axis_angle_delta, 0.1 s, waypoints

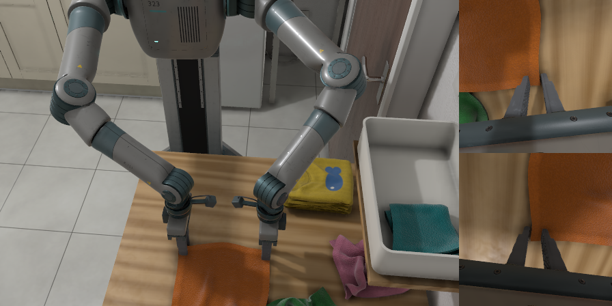R 678 43 15, 5 0 -100, 100 -7 5, 24. L 690 277 14, 6 0 -100, -100 7 -6, 24. Base. Camera 1388 198 1184, -68 -2 -74, -2 100 -1

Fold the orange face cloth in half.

right position: 0.8 0.0 -0.2; rotation: -0.67 -0.01 -0.74 0.1; gripper: 1.4
left position: 0.7 0.0 -0.3; rotation: -0.14 -0.99 -0.02 0.5; gripper: 1.4
base: 0.0 0.1 0.0
